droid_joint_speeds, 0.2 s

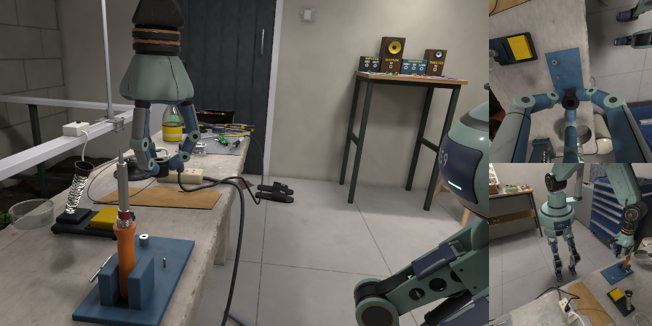R joints -19 44 88 -5 39 -123, 505 184 177, 0 0 -100, -82 57 0, 20, tips 0 -18 144, 16 8 144, -15 9 144. Torso joints 236. Base. Camera 307 618 336, 16 -94 -31, -98 -19 6

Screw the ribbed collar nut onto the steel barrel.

[-0.20, -0.20, -0.24, 0.05, 0.44, -0.43, 0.96, 0.000, 0.000, 0.000, 0.000, 0.000, 0.000, 0.000, 0.000, 0.000, 0.000, 0.000, 0.000, 0.00]
